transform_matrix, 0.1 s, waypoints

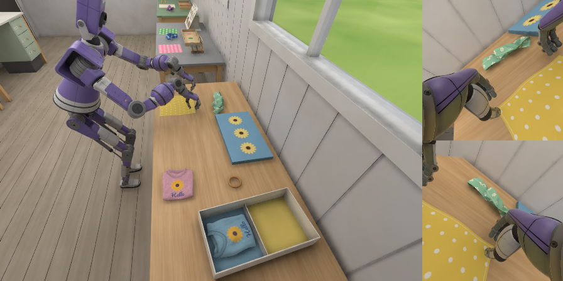R 615 -102 40, 0 0 -100, 100 4 0, 25, tips 15 27 124, 21 67 125, 4 67 125, -13 67 121. L 608 102 61, 0 0 -100, -99 11 0, 25, tips 15 -27 125, 21 -66 126, 4 -67 125, -12 -67 121. Base. Camera 507 -1253 841, 15 70 -70, 98 -18 4
right matrix: -0.045 0.999 -0.002 0.615 0.999 0.045 -0.004 -0.102 -0.003 -0.002 -1.000 0.040; gripper: 0.025; thumb: 0.015 0.027 0.124; index: 0.021 0.067 0.125; middle: 0.004 0.067 0.125; ring: -0.013 0.067 0.121
left matrix: -0.111 -0.994 -0.003 0.608 -0.994 0.111 -0.003 0.102 0.003 0.003 -1.000 0.061; gripper: 0.025; thumb: 0.015 -0.027 0.125; index: 0.021 -0.066 0.126; middle: 0.004 -0.067 0.125; ring: -0.012 -0.067 0.121
base: 0.000 0.000 0.000

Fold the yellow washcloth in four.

right matrix: -0.044 0.999 -0.001 0.614 0.999 0.044 -0.004 -0.102 -0.004 -0.001 -1.000 0.018
left matrix: -0.095 -0.995 0.004 0.608 -0.995 0.095 -0.004 0.101 0.003 -0.004 -1.000 0.021; index: 0.021 -0.067 0.126
base: 0.000 0.000 -0.001
